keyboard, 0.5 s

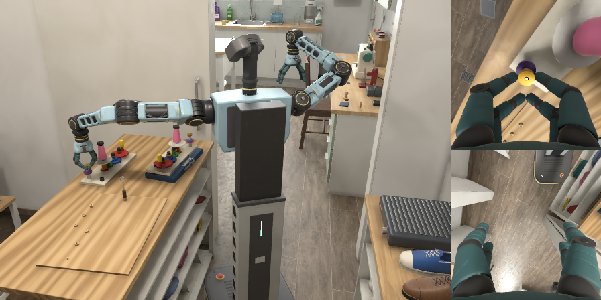R 342 582 2052, 0 100 0, -97 0 -23, 112, tips 19 -66 131, 19 66 131, -19 66 131, -19 -66 131. L -653 883 1668, 1 100 -1, 92 0 39, 25, tips 20 21 131, 19 -20 131, -19 -8 127, -19 8 127. Base. Camera 979, 0 43 90, 100 1 0

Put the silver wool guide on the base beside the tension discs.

L> d5 r31 s48 i2 q13 j2 z13 thumb -1 4 0 index 0 -5 0 middle 0 -15 3 ring 0 16 4
